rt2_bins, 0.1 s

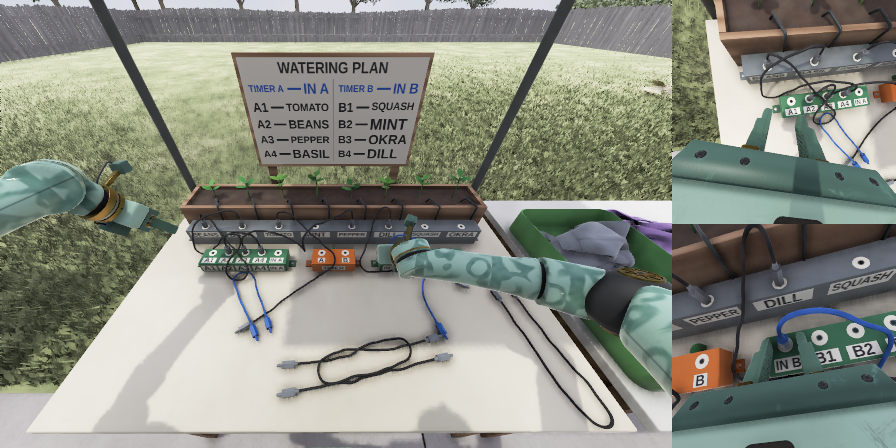R 594 -163 61, 71 -1 -70, 0 -100 1, 34. L 558 420 194, 47 -16 -87, -34 -94 -1, 34. Base. Head 0 43. Camera 159 0 574, 73 0 -68, 0 -100 0

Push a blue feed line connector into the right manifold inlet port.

0 128 128 128 128 128 128 172 128 128 128 128 128 128 177 128 128 128 128 128
